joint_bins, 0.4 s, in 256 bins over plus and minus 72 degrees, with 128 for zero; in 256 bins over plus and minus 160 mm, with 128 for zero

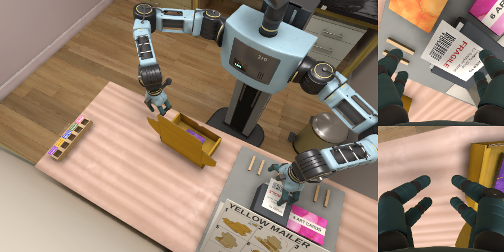R joints 101 57 -98 110 97 -90 -37, 447 -226 105, 0 0 -100, 0 100 0, 28, tips 19 -22 131, 19 22 131, -19 22 131, -19 -22 131. L joints 79 74 -68 111 91 -101 -101, 433 335 130, 2 -1 -100, 74 68 1, 104, tips 19 60 131, 19 -60 131, -19 -60 131, -19 60 131. Torso joints 647. Base. Camera 776 195 911, -38 -29 -88, -61 79 0

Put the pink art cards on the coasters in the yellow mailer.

128 128 128 128 128 128 128 63 128 128 128 128 128 128 128 128 128 128 128 128 128 132 127 99 123 129 58 236 128 128 128 128 128 128 128 128 128 128 128 128 129 128 128 128
